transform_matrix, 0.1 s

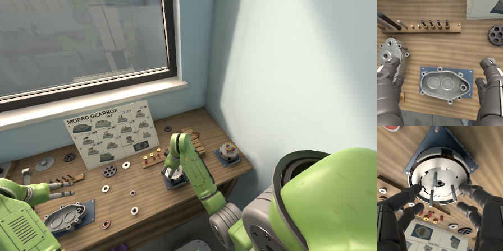R 477 -97 80, 20 19 -96, -68 73 0, 61, tips 18 -38 147, 18 38 146, -18 38 147, -18 -38 147. L 512 393 165, 40 14 -91, 3 -99 -15, 126, tips 18 74 147, 18 -74 147, -18 -74 147, -18 74 147. Base. Camera 106 -32 770, 64 -28 -72, -41 -91 0
right matrix: -0.702 -0.683 0.203 0.477 -0.657 0.731 0.186 -0.097 -0.275 -0.003 -0.961 0.080; gripper: 0.061; thumb: 0.018 -0.038 0.147; index: 0.018 0.038 0.146; middle: -0.018 0.038 0.147; ring: -0.018 -0.038 0.147
left matrix: 0.918 0.026 0.397 0.512 -0.034 -0.989 0.145 0.393 0.396 -0.147 -0.906 0.165; gripper: 0.126; thumb: 0.018 0.074 0.147; index: 0.018 -0.074 0.147; middle: -0.018 -0.074 0.147; ring: -0.018 0.074 0.147
base: 0.000 0.000 0.000

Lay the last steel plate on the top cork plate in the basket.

right matrix: -0.701 -0.683 0.204 0.476 -0.657 0.730 0.186 -0.096 -0.276 -0.004 -0.961 0.081; gripper: 0.060; index: 0.018 0.037 0.146
left matrix: 0.917 0.026 0.397 0.512 -0.034 -0.989 0.145 0.393 0.397 -0.146 -0.906 0.165
